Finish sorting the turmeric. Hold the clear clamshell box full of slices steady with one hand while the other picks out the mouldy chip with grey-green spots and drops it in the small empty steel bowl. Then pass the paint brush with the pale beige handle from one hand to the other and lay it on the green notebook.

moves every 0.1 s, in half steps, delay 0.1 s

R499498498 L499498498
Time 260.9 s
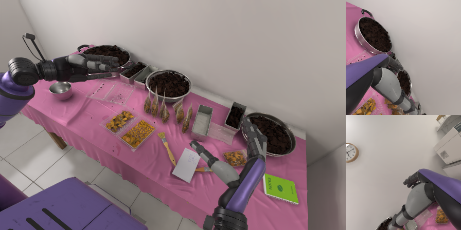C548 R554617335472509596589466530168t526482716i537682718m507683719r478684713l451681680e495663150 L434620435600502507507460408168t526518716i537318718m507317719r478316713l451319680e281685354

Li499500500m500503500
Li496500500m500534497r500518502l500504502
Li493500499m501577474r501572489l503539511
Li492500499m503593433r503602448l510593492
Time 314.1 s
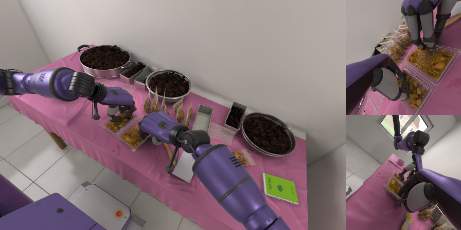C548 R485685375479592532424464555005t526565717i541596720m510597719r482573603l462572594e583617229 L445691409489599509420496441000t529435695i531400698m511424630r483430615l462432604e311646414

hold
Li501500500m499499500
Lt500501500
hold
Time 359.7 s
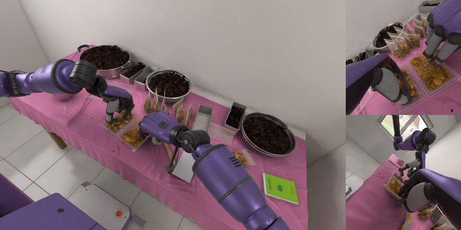C548 R485685375479592532424464555005t526565717i541596720m510597719r482573603l462572594e583617229 L445685401494598480441481421017t530449695i529386698m511424630r483429615l463432604e316647413

hold
hold
hold
hold
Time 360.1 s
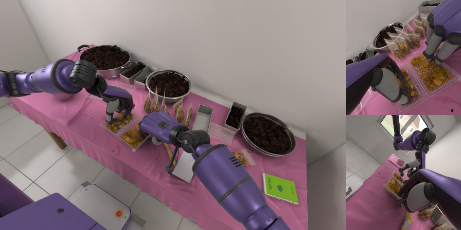C548 R485685375479592532424464555005t526565717i541596720m510597719r482573603l462572594e583617229 L445685401494598480441481421017t530449695i529386698m511424630r483429615l463432604e316647412

hold
hold
L501504497
L501512497
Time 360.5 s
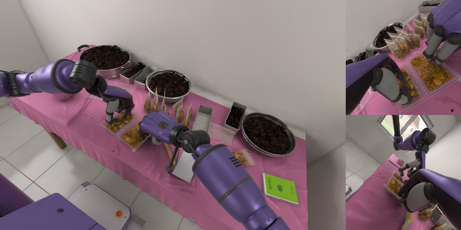C548 R485685375479592532424464555005t526565717i541596720m510597719r482573603l462572594e583617229 L445685401494598480441481421017t530449695i529386698m511424630r483429615l463432604e316647412

L501516497
L499514498
L499510496
L499508496
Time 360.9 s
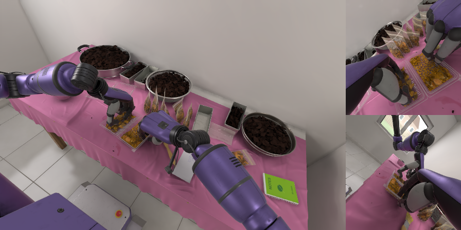C548 R485685375479592532424464555005t526565717i541596720m510597719r482573603l462572594e583617229 L445689401494598480441480422017t530449695i529386698m511424630r483429615l463432604e315649412

L499506496
L498502494
L497502493
L496502491
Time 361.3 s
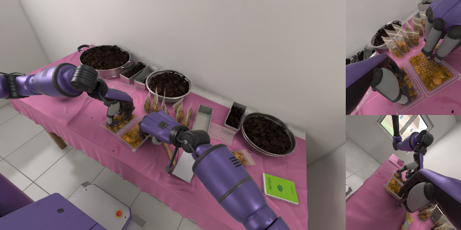C548 R485685375479592532424464555005t526565717i541596720m510597719r482573603l462572594e583617229 L445690401494598480441481421017t530449695i529387698m511424630r483429615l463432604e315649411

L496500491
L496500491
L496500491i500501500
L496500491
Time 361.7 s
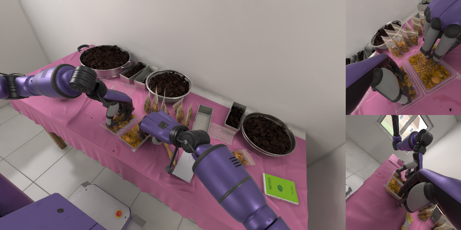C548 R485685375479592532424464555005t526565717i541596720m510597719r482573603l462572594e583617229 L444690399495598480441481421017t530449695i529387698m511424630r483429615l463432604e314650411

L497498493
L499498492
L500496496
L500494500
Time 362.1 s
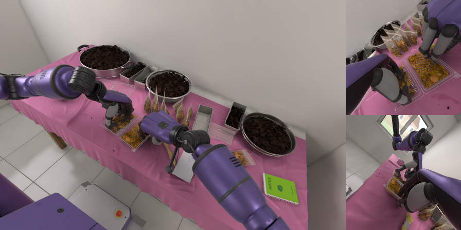C548 R485685375479592532424464555005t526565717i541596720m510597719r482573603l462572594e583617229 L444690398494598480441481421017t530449695i529387698m511424630r483429615l463432604e315650410

L499488503
L499482503
L499476503
L500476500
